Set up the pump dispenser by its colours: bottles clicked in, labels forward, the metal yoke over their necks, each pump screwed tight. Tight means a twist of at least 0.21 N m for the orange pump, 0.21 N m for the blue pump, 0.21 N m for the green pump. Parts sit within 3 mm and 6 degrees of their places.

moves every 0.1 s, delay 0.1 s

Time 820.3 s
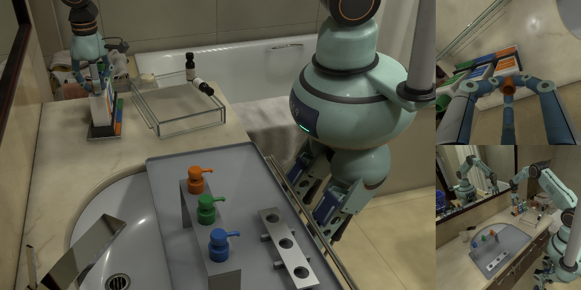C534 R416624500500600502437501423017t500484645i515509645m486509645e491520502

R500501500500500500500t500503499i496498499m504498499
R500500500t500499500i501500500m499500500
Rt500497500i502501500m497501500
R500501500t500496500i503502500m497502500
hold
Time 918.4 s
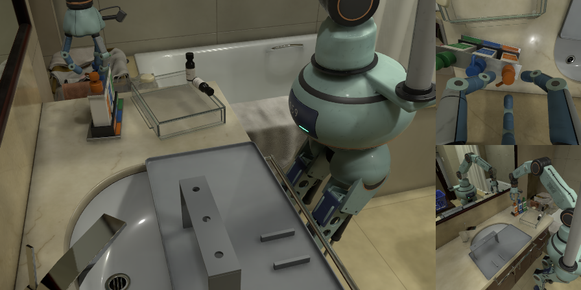C534 R416610500501600500487500401048t500468646i528516647m472516646e496514502

R500523500t500504500i496498500m503498500
R500520500t500504500i496498500m503498500
R500514500t500504500i496498500
R500507500t500504500i496497500m503498500
Rt500504500i496497500m503498500
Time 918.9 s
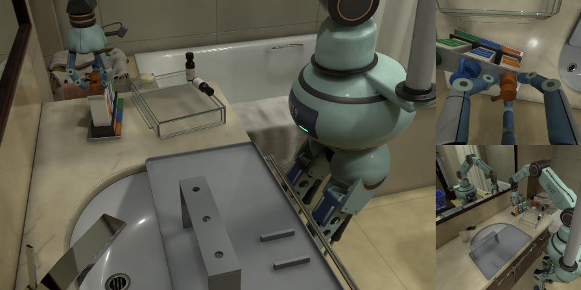C534 R416620500501600500494500400036t500475646i522513647m477514646e493518502

Rt500504500i496497500m503498501
R500500500t500504500i499500500m503498501
Rt500499500m504498500
R500501500500502500500t500504499i494497498m505497498
R500501500500512500500t500512495i484490492m514492493
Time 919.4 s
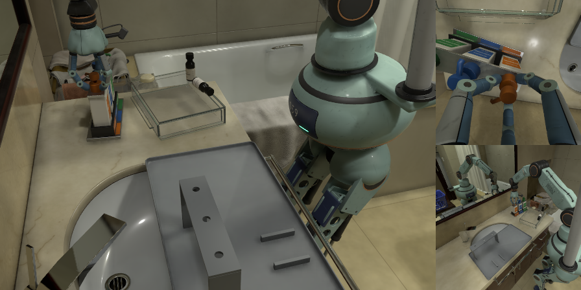C534 R416621500500600500494500400030t500478647i520512647m480512647e493518502

R500501500500524500500t500517493i479487489m518489490
R500500500500536500500t500515493i480489489
R500500500500545500500
R500500501501550500500t500515492i479489488m518488489
R500500501501550500500t500517491i477487486m520487488
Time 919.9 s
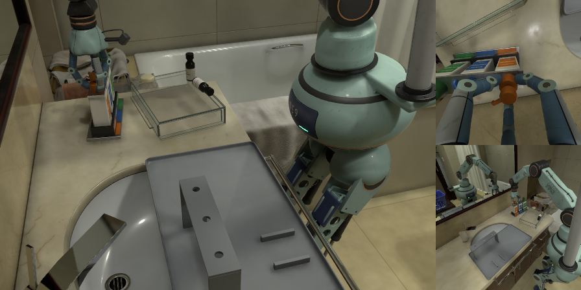C534 R416621500501600500445500416026t500480646i518510646m482511646e493518502

R500500500500549500500t500519491i474486484m522485486
R500500501500551501500t500520490i473485483m523484485
R500500501501551501500
R500499501501549500500i473486483
R500499501500550500500
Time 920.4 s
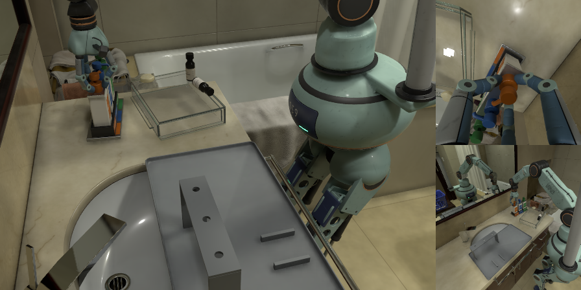C534 R416621500500600501400500496025t500480646i518510646m482511646e493518502

R500500501500550500500
R500499501500543500500
R500499501500535500500
R501499501501525500500
R501499501501518500500
